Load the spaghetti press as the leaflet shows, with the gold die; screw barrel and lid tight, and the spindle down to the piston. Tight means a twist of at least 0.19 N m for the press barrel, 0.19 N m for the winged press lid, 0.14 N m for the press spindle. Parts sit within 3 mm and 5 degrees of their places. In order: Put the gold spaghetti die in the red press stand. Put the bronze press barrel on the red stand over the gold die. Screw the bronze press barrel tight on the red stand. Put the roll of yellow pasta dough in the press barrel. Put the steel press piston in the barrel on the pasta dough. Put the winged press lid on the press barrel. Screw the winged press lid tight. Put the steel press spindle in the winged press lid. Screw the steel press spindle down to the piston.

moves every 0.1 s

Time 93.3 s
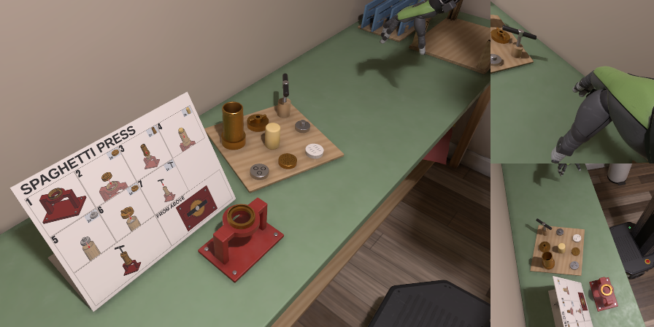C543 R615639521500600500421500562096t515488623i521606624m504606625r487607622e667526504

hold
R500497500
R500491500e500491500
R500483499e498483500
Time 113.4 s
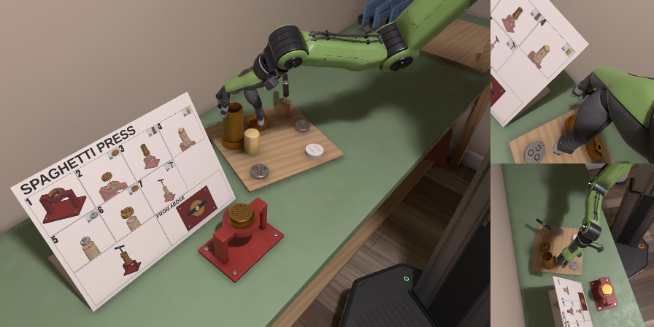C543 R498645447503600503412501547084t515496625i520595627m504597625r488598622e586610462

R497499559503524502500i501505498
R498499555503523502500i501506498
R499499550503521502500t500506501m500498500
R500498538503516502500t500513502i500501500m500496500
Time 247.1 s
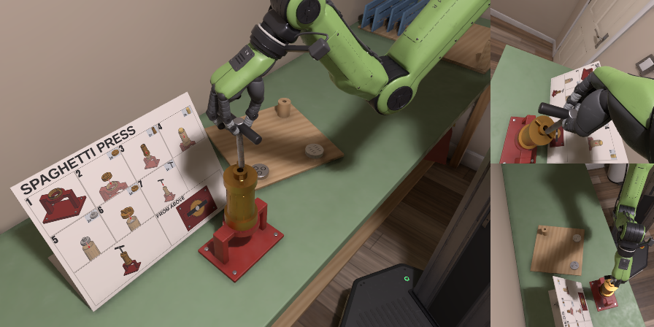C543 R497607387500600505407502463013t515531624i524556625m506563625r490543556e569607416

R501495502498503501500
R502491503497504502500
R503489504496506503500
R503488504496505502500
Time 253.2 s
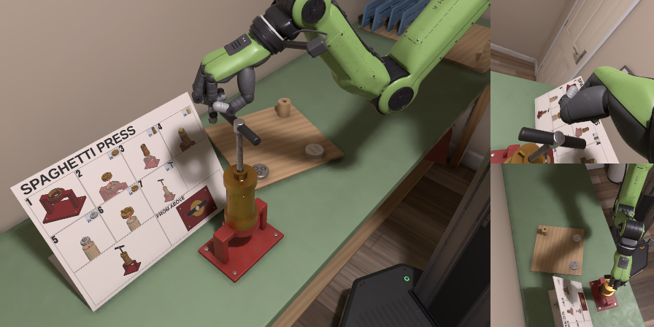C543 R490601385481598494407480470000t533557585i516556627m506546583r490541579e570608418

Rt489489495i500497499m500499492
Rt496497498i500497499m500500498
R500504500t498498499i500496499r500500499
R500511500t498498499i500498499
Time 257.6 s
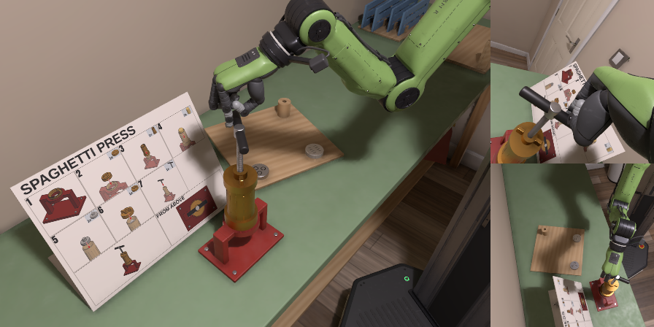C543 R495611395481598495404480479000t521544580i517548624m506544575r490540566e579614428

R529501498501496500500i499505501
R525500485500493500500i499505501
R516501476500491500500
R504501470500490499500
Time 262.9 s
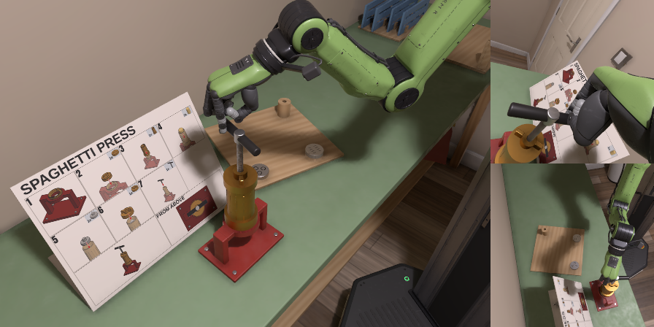C543 R490614394481598495405480478000t521544580i517548624m506544575r490540566e578613428

R499499493500498500500i502488495
R499498490500497500500
R499497489
R499490493500498500500i501494497
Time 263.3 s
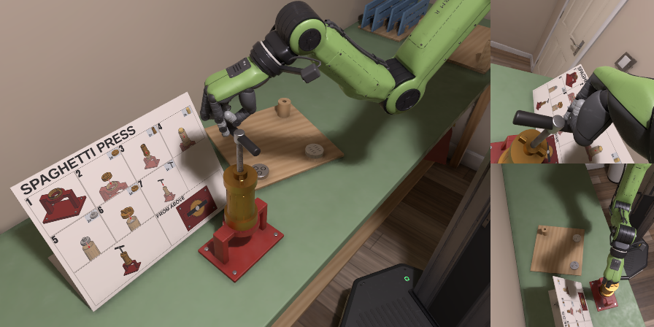C543 R489613390481598495405480475000t521544580i519539621m506544575r490540566e577612424

R500482498
R500472503500501500500i499503501
R500465508500504500500i499505502
R501469520500507500500i499506503
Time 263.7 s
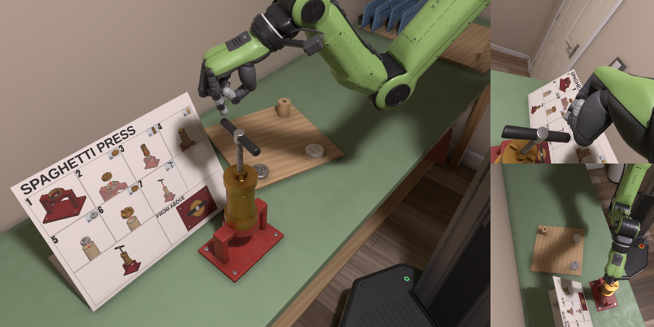C543 R489601393480598495405480478000t521544580i518542622m506544575r490540566e571609423

R501478529500510500500i499505502
R501486527500509500500i499504502
R501491520500507500500
R500496510
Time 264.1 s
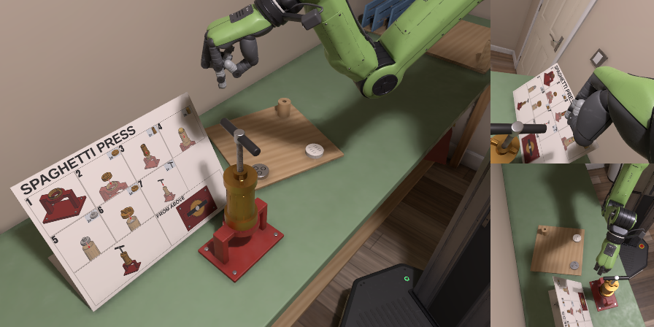C543 R490595403480598497403480490000t521544580i518546624m506544575r490540566e567607431

hold
Ri500502501
hold
hold
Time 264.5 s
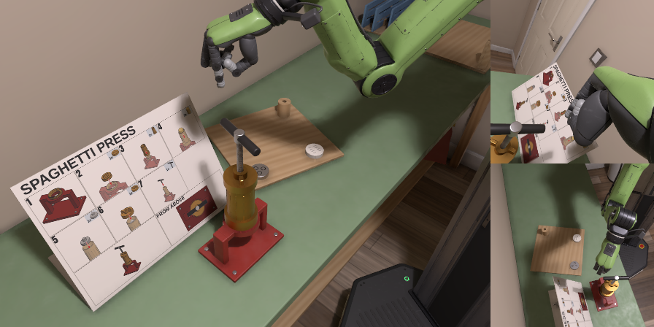C543 R490595403480598498403480490000t521544580i518548624m506544575r490540566e566607431

Rt500501508i499509503m500500504r500500501
Rt498493528i499528505m500501520r500498513
Rt496470542i501540503m498528544r498511539
Rt494447533i503547497m498554544r497547553
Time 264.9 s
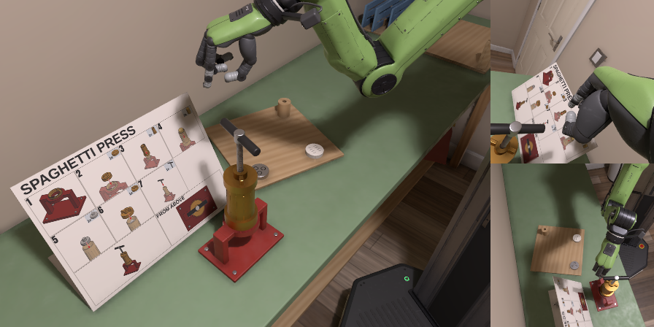C543 R490595403480598498403480490024t518528617i517579629m504556610r489542594e566607431

Rt496452515i504533496m499553528r497564540
Rt498473501i503520495m500533507r499548516
Rt500489498m500517500r501525500
Ri501503499r501511498
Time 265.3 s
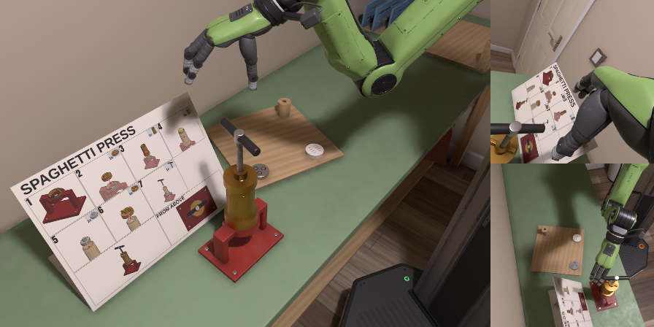C543 R490595403480598498403480490096t515489623i521605624m504603626r488601622e566607431

hold
hold
hold
hold
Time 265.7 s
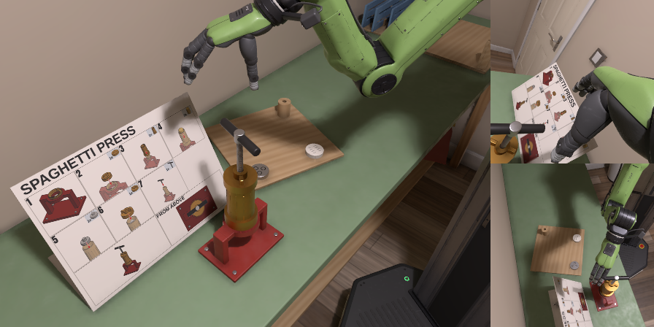C543 R490595403480598498403480490096t515488623i521606624m504606625r488607621e566607431

hold
hold
hold
hold
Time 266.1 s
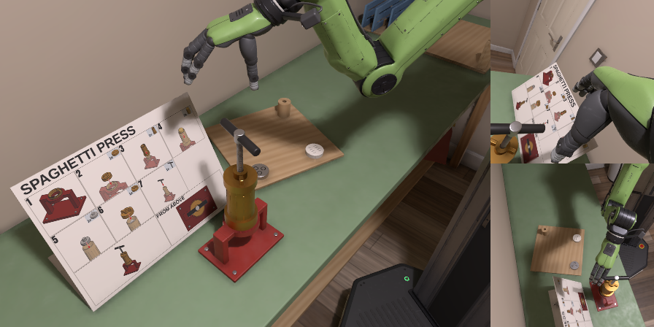C543 R490595403480598498403480490096t515488623i521606624m504606625r488607621e566607431

hold
hold
hold
hold
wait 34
done
